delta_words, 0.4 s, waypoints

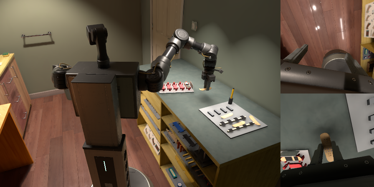R 465 704 1248, 0 100 0, 19 0 -98, 25. L -461 916 1473, 0 100 0, 99 0 -11, 110. Camera 1650, -2 51 86, 100 4 0

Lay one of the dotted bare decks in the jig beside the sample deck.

R left 58 up 2 away 72 ccw 35 close 2 L right 0
